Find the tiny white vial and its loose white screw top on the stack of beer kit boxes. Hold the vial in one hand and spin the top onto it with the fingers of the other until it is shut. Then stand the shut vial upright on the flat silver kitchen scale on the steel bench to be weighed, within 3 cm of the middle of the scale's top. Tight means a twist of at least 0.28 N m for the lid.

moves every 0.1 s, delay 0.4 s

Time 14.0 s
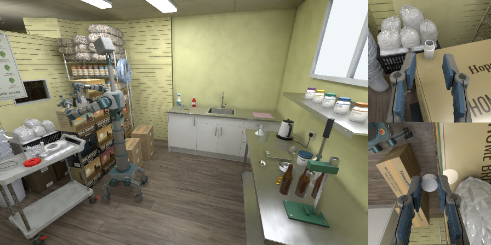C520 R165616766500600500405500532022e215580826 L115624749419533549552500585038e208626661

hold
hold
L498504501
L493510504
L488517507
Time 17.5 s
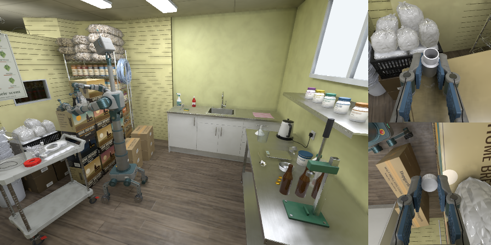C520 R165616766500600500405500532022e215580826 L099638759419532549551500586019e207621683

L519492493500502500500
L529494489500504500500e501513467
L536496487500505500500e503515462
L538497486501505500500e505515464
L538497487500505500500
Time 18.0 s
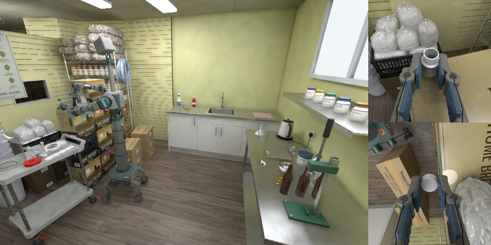C520 R165617766500600500405500532022e215580826 L103635758420532550553500585019e207624677

L538497487500506500500
R501499499 L538498488500506500500
R497499495 L537498488500505500500
R493498489 L537498488500505500500
R487498482 L537498487500505500500
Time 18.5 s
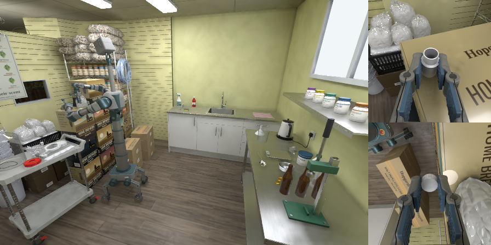C520 R165616766500600500405500532022e215580826 L122634751424532556560500580019e211632656

R482499476 L535498487500505499500e509501474
R479499472 L528497489500504499500
R478499471 L520498492500503500500
R478499472 L511499497500502500500
R479499474
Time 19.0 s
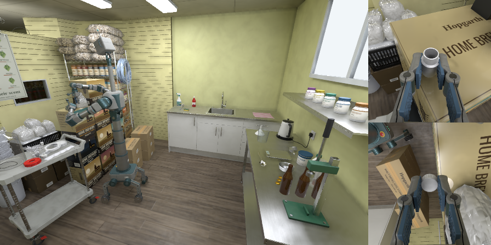C520 R158616758501600500405501532022e210580818 L143633744429532563567500574019e216637641

R483500479
R488502485
R495502492 L502498500
R499501498500499501500
R501500500
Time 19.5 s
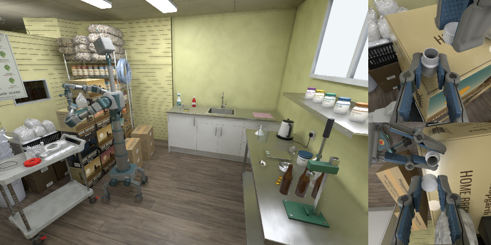C520 R147617745501600500405501532022e205579799 L146633742431532565568500573019e218637638

hold
hold
hold
hold
R503498501
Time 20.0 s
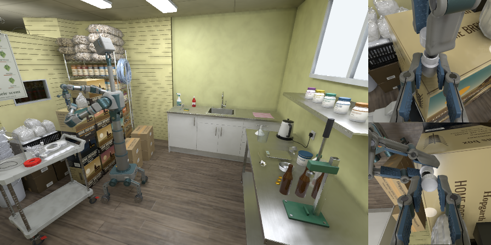C520 R145618743500600500405500531022e204580795 L146633742431532565568500573019e218637638

R503498502
hold
hold
hold
R502499500
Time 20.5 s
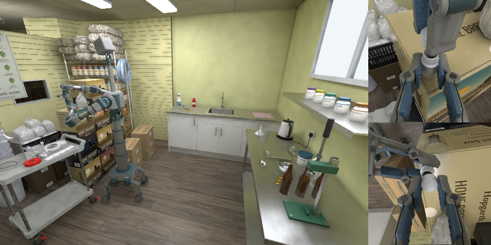C520 R145618743500600500405500531022e204580796 L146633742431532565568500573019e218637638

R503501499
R503503498
R503504498
R503504498
R503504499
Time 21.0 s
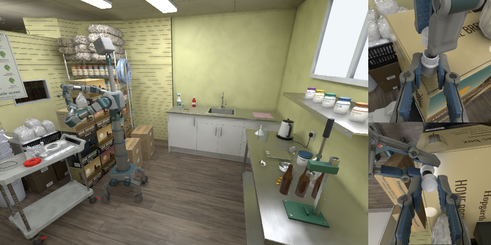C520 R145618743500600500405500531022e204580796 L146633742431532565568500573019e218637638

R503504500
R502504500
R501504500
R502504500
R502504500
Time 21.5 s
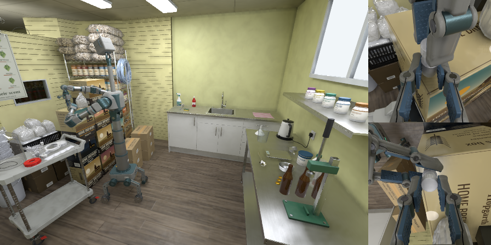C520 R146621742500600500405500531022e204581797 L146633742431532565568500573019e218637638

R502503500
R502497500 L502497500500500500500
L502497500
hold
hold
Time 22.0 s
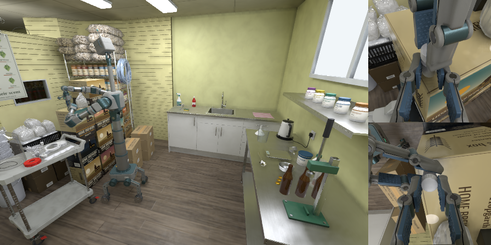C520 R146623742499600500405500531022e204582797 L146634742431533565568500573019e218637638

hold
hold
R502499500500521500500
R502499500500542500500
R502499500500549500500
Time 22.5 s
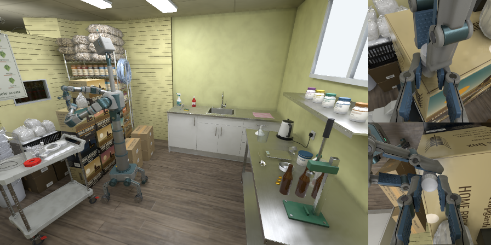C520 R146623742500600500405500531022e204582797 L146633742431533565568499573019e218637638

R502499501500549500500
R502498501500549500500
R502498501501549500500
R502499500501548500500
R501499500500549500500
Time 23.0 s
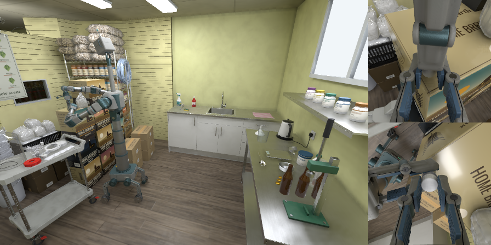C520 R146623742500600500445500584022e204582797 L146634742431533565568499573019e218637638

R501498500500549500500
R502498501501549500500
R502499501501549500500
R502499501501549500500
R502498501501549500500
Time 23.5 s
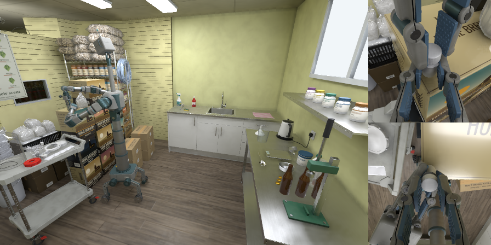C520 R146623742500600500534500594022e204581797 L146633742431533565568499573019e218637638

R502498500500546501510
R502499500500529501500
R502499501500511500500
hold
R502498500500496500500
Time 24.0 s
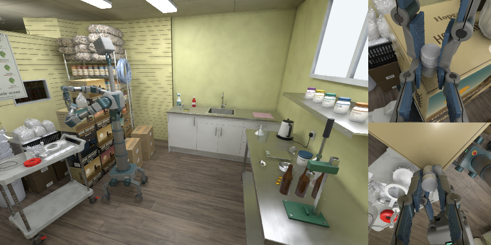C520 R146623742499600500596501527028e204580797 L146634742431533565568499573019e218637638

R502498500501479500500
R502498500500461500500
R502499500500453500500
R501499500500451500500
R501499500500451500500
